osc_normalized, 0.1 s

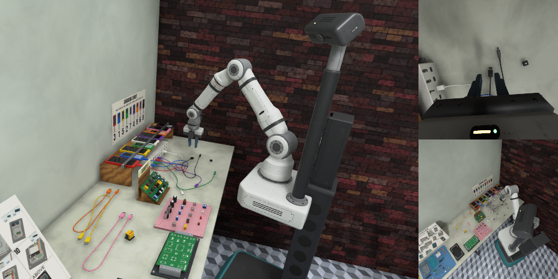R 596 -134 891, 5 -20 -98, -98 -21 -1, 28. Base. Camera -156 1207 1549, 40 -84 -37, -87 -47 12

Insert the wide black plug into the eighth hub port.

[0.001, -0.005, -0.030, -0.001, -0.003, -0.005, 0.49, 0.000, 0.000, 0.000]
